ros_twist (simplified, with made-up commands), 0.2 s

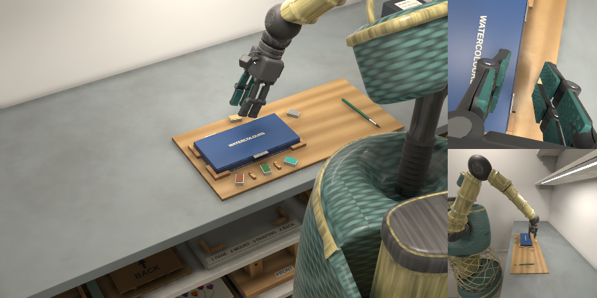R 656 105 847, -7 41 -91, 99 17 0, 39. Camera -638 466 1827, 75 -18 -64, -23 -97 -1

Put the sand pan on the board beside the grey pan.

twist: {linear: {x: 0.129, y: 0.061, z: -0.030}, angular: {x: -0.25, y: -0.05, z: -0.53}}
gripper: {position: 0.039}
